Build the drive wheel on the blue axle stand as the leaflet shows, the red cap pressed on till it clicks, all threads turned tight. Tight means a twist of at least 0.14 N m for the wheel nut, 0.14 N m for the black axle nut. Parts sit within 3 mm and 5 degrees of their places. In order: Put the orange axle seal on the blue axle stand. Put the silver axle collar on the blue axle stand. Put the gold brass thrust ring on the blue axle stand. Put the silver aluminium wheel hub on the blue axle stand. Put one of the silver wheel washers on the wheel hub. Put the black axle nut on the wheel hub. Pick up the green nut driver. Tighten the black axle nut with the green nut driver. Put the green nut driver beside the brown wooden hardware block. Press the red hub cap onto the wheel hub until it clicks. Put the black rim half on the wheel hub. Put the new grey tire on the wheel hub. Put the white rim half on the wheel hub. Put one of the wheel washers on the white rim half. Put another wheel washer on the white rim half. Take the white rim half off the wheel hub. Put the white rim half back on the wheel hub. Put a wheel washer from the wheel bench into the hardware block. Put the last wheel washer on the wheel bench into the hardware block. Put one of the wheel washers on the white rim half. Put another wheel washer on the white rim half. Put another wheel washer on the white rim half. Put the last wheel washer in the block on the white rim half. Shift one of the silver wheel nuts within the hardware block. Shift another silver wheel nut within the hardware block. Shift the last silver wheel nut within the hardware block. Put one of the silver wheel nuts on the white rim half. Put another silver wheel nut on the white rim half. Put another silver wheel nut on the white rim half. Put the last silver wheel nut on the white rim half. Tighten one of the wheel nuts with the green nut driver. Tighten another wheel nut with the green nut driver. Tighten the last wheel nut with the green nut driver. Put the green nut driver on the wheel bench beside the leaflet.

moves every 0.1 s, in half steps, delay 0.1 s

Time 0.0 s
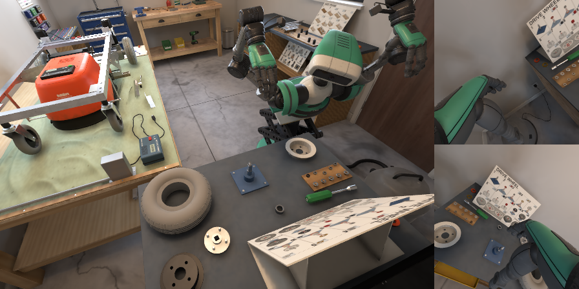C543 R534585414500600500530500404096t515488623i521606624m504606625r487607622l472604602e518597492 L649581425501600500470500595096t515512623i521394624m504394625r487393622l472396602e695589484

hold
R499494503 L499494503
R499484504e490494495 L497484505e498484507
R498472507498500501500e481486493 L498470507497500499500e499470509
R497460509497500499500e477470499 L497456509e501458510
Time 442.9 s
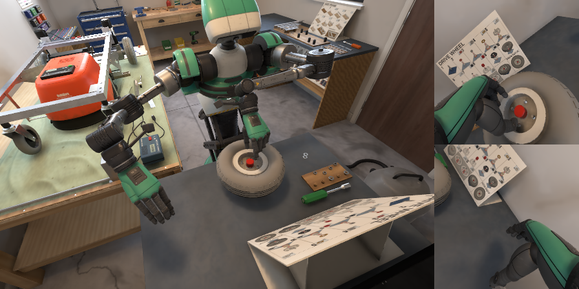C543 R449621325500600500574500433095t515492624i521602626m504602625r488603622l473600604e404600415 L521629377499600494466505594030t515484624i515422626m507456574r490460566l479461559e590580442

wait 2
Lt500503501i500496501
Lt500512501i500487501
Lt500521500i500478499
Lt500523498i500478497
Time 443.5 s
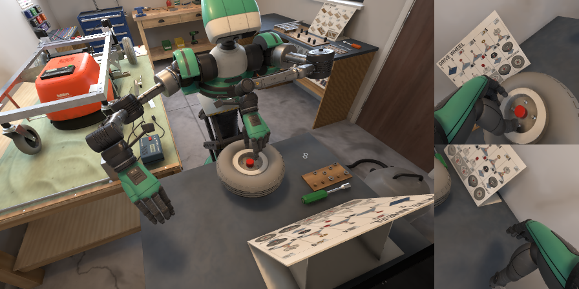C543 R449621325500600500574500433095t515492624i521602626m504602625r488603622l473600604e404600415 L521629377499600494466505594036t515488625i515417627m507456574r490460566l479461559e590580442

Lt500517498
Li501494498
hold
hold
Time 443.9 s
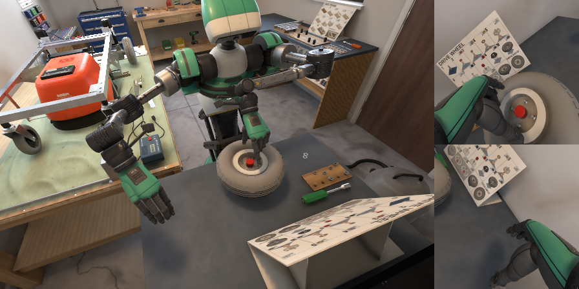C543 R449621325500600500574500433095t515492624i521602626m504602625r488603622l473600604e404600415 L521629377499600494466505594071t515512623i515395624m507456574r490460566l479461559e590580442

hold
hold
hold
L520500509500496500500t500494502i499506502
L541500520502492501500t500488501i499514502
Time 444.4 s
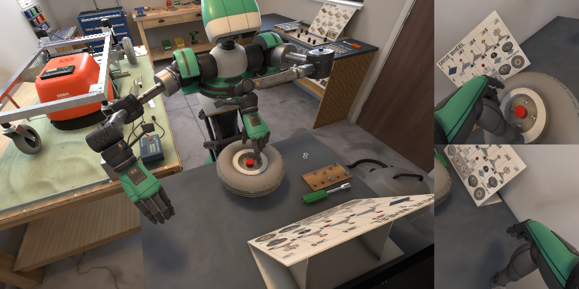C543 R449621325500600500574500433095t515492624i521602626m504602625r488603622l473600604e404600415 L521629377499600494466505594071t515512623i515395623m507456574r490460566l479461559e590580442

L565498531502486501500t500485500i500518496
L582498538503482499500t500489498i500513493e555496539
L591498542503480499500t500492494i500510486e560494548
L593498546503480499500t500490487i501511487e563496556
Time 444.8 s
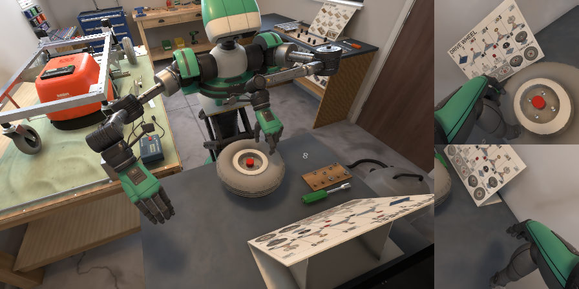C543 R449621325500600500574500433095t515492624i521602626m504602625r488603622l473600604e404600415 L535629383499600495456504590045t515496623i515415619m507456574r490460566l479461560e599581447

L593504546503478499500t501490485i502511491e556504556
L594512544503478499500t501490488i502510496e553508558
L591524542504476500500t501489494i501506499e550512559
L587538541504476500500t500495499i500502499e543518556
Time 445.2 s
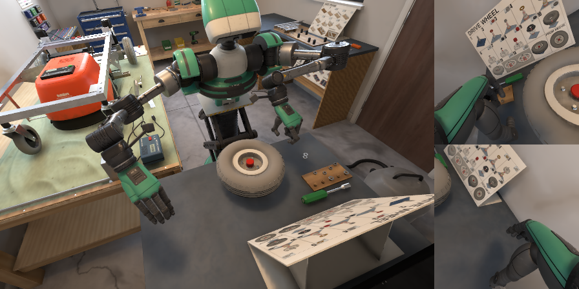C543 R449621325500600500574500433095t515492624i521602626m504602625r488603622l473600604e404600415 L555630392500600496443504582025t516483607i517429608m507456574r490460566l479461560e612581458

L580554537504476500500t500494498i501508497m500500498r500500498l500500499e536524551
L572566534503478499500t500499500i500501500m499500500r499500500l501500500
L563576530503478499500t501499500m500500501r500500501l500500501
L559580526502478501500t501500500i500500501m500500501r500500501l500500501
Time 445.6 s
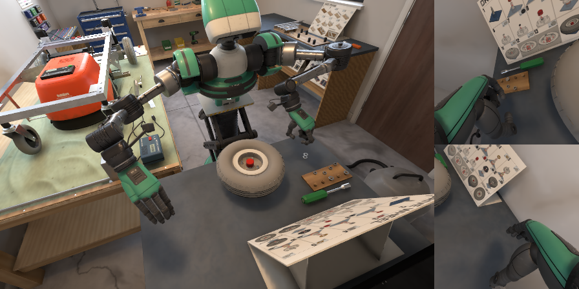C543 R449621325500600500574500433095t515492624i521602626m504602625r488603622l473600604e404600415 L571642399500600498430502571016t516476606i517433607m506457573r490460565l479461559e620586469

L552580525502480501500t501493498i501507498m500500498r500500498l500500498
L549574524503482499500t500498500i500501500m499500500r499500500l500500499e511524525
L539558520503486499500i500497501m500500501r500500501
L527540512502490501500l500500501
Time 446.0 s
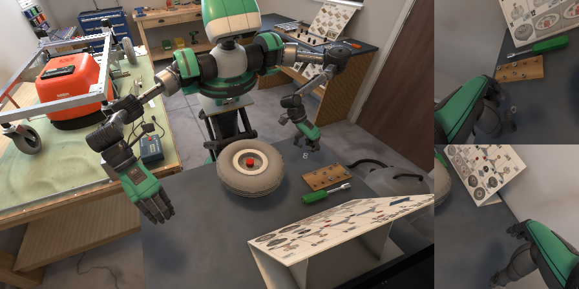C543 R449621325500600500574500433095t515492624i521602626m504602625r488603622l473600604e404600415 L582658404500600500421500561012t517473606i518435607m506457573r490460565l478461559e624593475

L515522506500494500500
hold
hold
hold
hold
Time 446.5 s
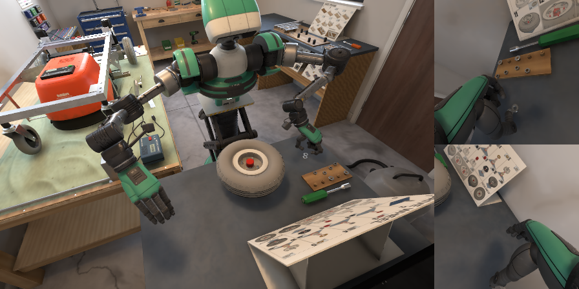C543 R449621325500600500574500433095t515492624i521602626m504602625r488603622l473600604e404600415 L585662405500600500418500558015t517474606i518432608m506457574r490460566l478461559e624595477

hold
hold
L498498499
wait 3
L502512501
L503526503
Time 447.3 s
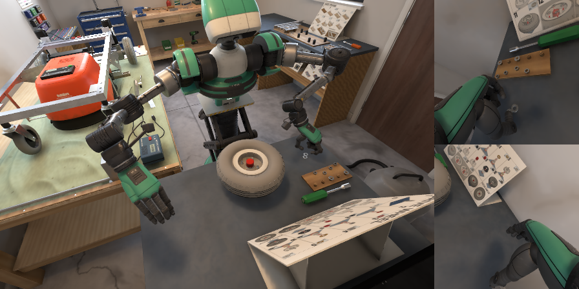C543 R449621325500600500574500433095t515492624i521602626m504602625r488603622l473600604e404600415 L585662404500600500419500558015t517474606i518432608m506457574r490460566l478461559e624595477

L501534503
L501534503
L502528501
L500522500
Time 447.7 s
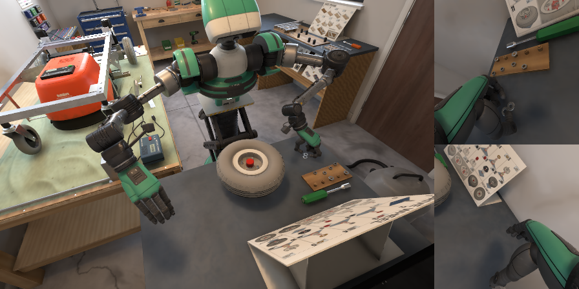C543 R449621325500600500574500433095t515492624i521602626m504602625r488603622l473600604e404600415 L585668405500600500419500558015t517474606i518432608m506457574r490460566l478461559e624597476

L500510500
hold
Li499500500
hold
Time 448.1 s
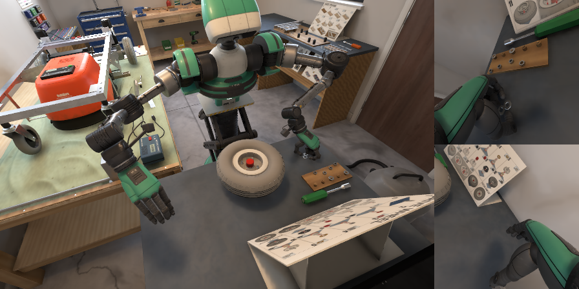C543 R449621325500600500574500433095t515492624i521602626m504602625r488603622l473600604e404600415 L585671405500600500419500558015t517474606i517432607m506457574r490460566l478461559e624599476

Lt501497500i500502500
L500500500t501495500i501505500
L500502500
Lt500497500i500505500
Li500504500
